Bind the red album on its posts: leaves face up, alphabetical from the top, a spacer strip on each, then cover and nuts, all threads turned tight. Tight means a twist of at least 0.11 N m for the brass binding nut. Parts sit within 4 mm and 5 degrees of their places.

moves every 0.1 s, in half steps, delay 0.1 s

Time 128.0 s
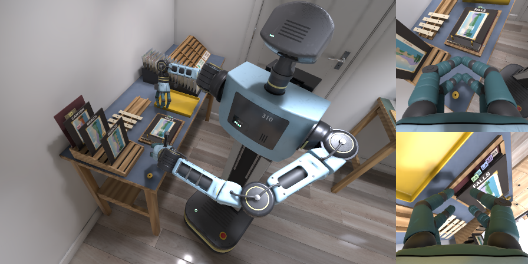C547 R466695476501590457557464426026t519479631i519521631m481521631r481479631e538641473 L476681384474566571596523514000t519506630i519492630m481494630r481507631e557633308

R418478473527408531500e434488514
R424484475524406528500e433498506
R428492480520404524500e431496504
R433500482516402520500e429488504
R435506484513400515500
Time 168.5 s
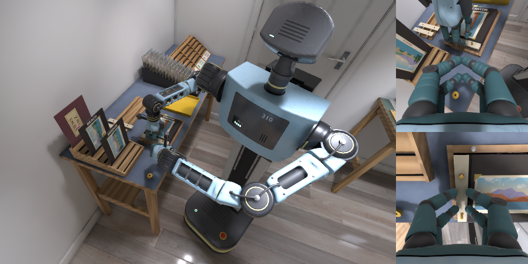C547 R464701419500600500532500595014t519485631i519515630m481514631r481485631e521645472 L476681384474566571596523514000t519506630i519492631m481494631r481507631e556633308

R466394519500536498500r500499500
R448370526502554498500e438488499
R433354532502570496500e410450514
R423346533502578496500e398428521
R421348527502582498500e394420513
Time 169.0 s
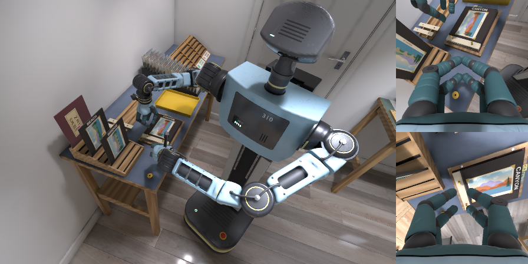C547 R455676425501600500562499578016t519484631i519516631m481516631r481484631e512642472 L476681384474566571596523514000t519506630i519492631m481494631r481507631e556633308

R423360511502582498500e396426499 Lm500503498
R430392480502584498500e397432483
R435428444502584498500e398436471
R441462415502584498500e405438464
R445484397502582498500e408430456
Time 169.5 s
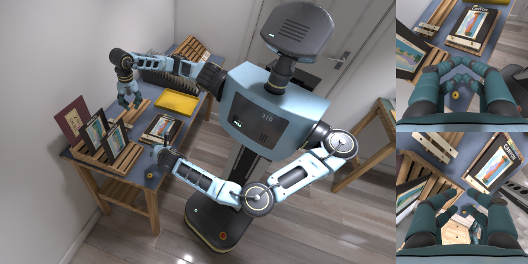C547 R438653422503600500596497528016t519484631i519516631m481516631r481484631e490627472 L476681384474566571596523514000t519506630i519492631m481494630r481507631e557633308

R447494391500580498500e414420450
R451500391500576498500e423418445
R458506404500562500500
R467512421500544502500
R479514444498524502500
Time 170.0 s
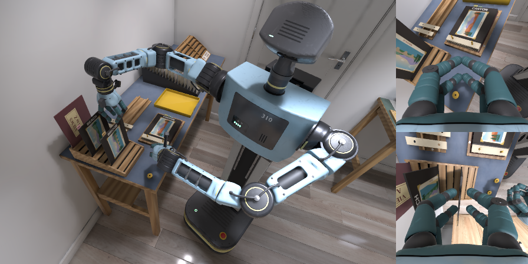C547 R427652400505600500597495475016t519484631i519516631m481516631r481484631e472610461 L476681384474566571596523514000t519506630i519492631m481494630r481507631e557633308

R489512465
hold
R501502494 Li500504498
hold
hold
hold
